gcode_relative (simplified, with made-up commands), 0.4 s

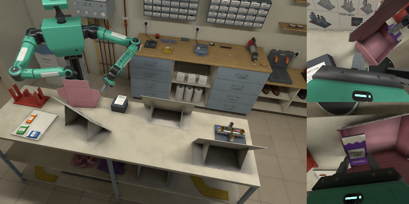R 493 -1 118, 12 -5 -99, 31 95 -1, 57. L 575 249 157, 22 -62 -75, -90 -42 9, 0. Base. Camera 1946 271 1308, -68 22 -70, 27 96 4

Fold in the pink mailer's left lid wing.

T1 G91 G1 X15.3 Y31.0 Z-74.5 A0.1 B0.1 C0.3 S48.7
T2 G91 G1 X39.0 Y10.4 Z19.7 A-7.6 B-7.8 C-28.6 S0.0
